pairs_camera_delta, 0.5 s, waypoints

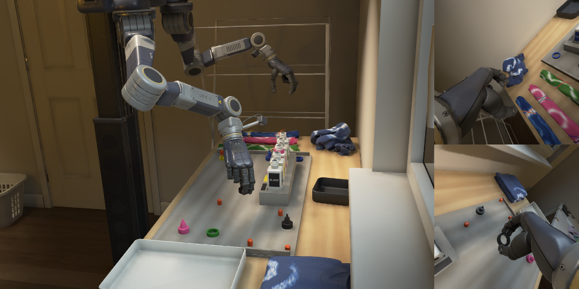R 81 125 1399, 6 95 32, 22 30 -93, 29, tips 15 24 124, 24 67 125, 6 68 125, -10 40 59, -21 40 54. L 281 -230 2050, 5 95 31, -88 -10 46, 60, tips 15 -9 124, 24 -84 125, 7 -84 125, -10 -40 66, -22 -39 60. Base. Camera 674, -5 -95 -32

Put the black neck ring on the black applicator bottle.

R: position x=+71 y=-96 z=+56 rotation rx=-1.4 ry=-23.9 rz=-7.9 grip=-15 thumb thumb_x=+1 thumb_y=+13 thumb_z=-3 index index_x=-1 index_y=-6 index_z=-2 middle middle_x=+0 middle_y=-7 middle_z=-2 ring ring_x=+0 ring_y=+1 ring_z=-3 little little_x=+0 little_y=+1 little_z=-2 | L: position x=+1 y=+0 z=+0 rotation rx=-0.1 ry=+0.0 rz=+0.0 grip=+1 thumb thumb_x=+0 thumb_y=+0 thumb_z=+0 index index_x=+0 index_y=+0 index_z=+0 middle middle_x=+0 middle_y=+0 middle_z=+0 ring ring_x=+0 ring_y=+0 ring_z=+0 little little_x=+0 little_y=+0 little_z=+0
